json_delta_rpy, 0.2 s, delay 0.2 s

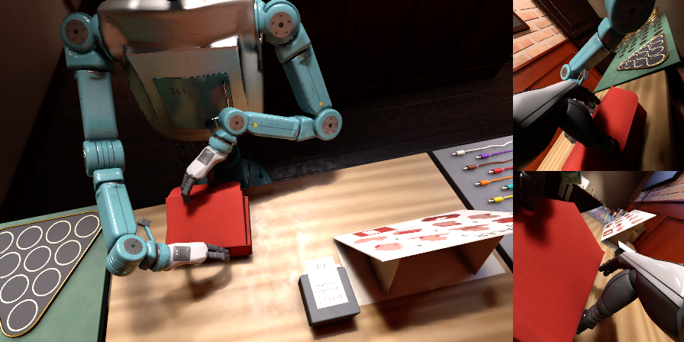R 518 -4 62, -17 14 -98, 3 99 13, 96, tips 15 -12 123, 21 106 124, 4 106 125. L 351 -14 142, 23 -23 -95, -74 60 -32, 78, tips 15 0 125, 21 -93 126, 4 -94 126. Base. Camera 766 171 808, -57 -2 -82, 5 100 -6

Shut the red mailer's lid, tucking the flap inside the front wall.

{"left": {"position": {"x": 4.1, "y": -0.2, "z": -2.7}, "rotation": {"roll": -0.2, "pitch": -4.6, "yaw": 0.0}}}
